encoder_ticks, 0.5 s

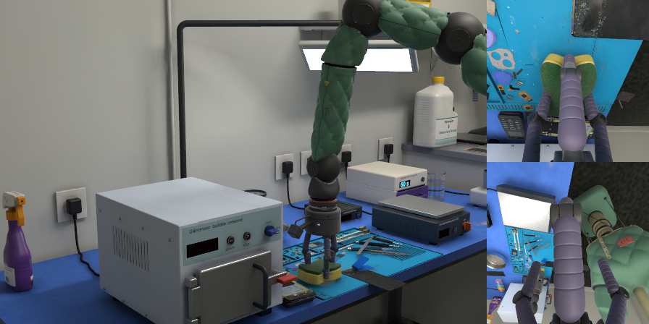R joints -36 34 6 85 -17 69 44, 487 89 1145, 0 0 -100, 0 -100 0, 102. L joints 77 22 21 109 -27 10 -66, 127 567 786, 0 0 -100, -26 -96 0, 54. Torso joints 263. Camera -1258 618 1307, 98 9 -19, 9 -100 -1
1643,2431,2118,3010,1850,2828,2546,102,2923,2295,2288,3289,1737,2159,1299,54,263

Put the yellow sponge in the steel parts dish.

1643,2431,2118,3010,1850,2828,2546,102,2841,2268,2199,3272,1839,2296,1263,52,264
